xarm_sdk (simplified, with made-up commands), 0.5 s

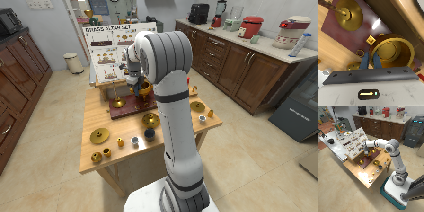R 599 1 102, 0 0 -100, 69 -72 0, 13. Base. Head -23 43. Camera 1 118 550, 67 -29 -68, -39 -92 0
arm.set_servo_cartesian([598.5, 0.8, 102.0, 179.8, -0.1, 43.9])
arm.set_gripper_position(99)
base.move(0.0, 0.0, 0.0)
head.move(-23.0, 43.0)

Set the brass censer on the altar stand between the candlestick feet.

arm.set_servo_cartesian([597.9, 1.1, 98.3, 179.2, -0.2, 43.9])
arm.set_gripper_position(1)
